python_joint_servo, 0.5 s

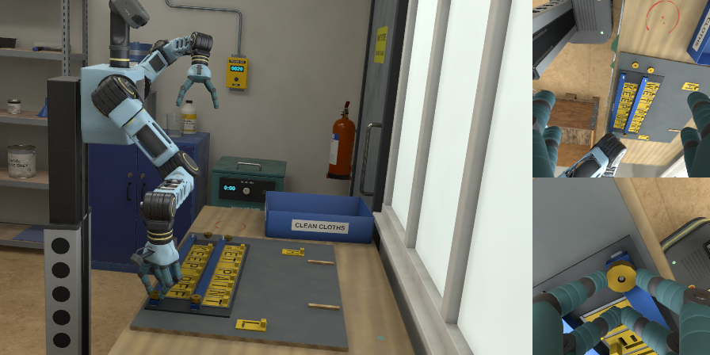R joints 45 -2 96 100 -43 -96 119, 242 -538 52, 4 8 -100, -79 62 2, 18, tips 18 -17 130, 19 18 131, -19 5 127, -19 -5 126. L joints 149 66 -114 133 -44 80 64, 302 141 444, -1 -34 -94, 100 0 -1, 112, tips 19 66 131, 19 -66 131, -19 -66 131, -19 66 131. Torso joints 846. Base. Camera 331 -1801 652, 12 97 -23, 99 -10 7
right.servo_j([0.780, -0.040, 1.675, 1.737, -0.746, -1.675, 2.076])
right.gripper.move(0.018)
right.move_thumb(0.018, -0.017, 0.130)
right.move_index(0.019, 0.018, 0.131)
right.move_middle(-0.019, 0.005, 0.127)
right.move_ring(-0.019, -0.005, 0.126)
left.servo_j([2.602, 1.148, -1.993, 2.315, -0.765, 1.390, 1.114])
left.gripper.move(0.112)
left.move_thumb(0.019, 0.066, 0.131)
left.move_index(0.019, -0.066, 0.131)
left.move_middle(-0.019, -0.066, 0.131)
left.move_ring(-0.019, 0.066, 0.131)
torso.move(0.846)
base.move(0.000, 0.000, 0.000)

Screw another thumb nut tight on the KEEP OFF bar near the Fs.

right.servo_j([0.831, -0.027, 1.716, 1.733, -0.777, -1.636, 2.271])
right.gripper.move(0.003)
right.move_thumb(0.019, 0.005, 0.120)
right.move_index(0.017, -0.016, 0.112)
right.move_middle(-0.019, -0.016, 0.114)
right.move_ring(-0.019, 0.016, 0.113)
left.servo_j([2.602, 1.146, -1.993, 2.314, -0.764, 1.389, 1.115])
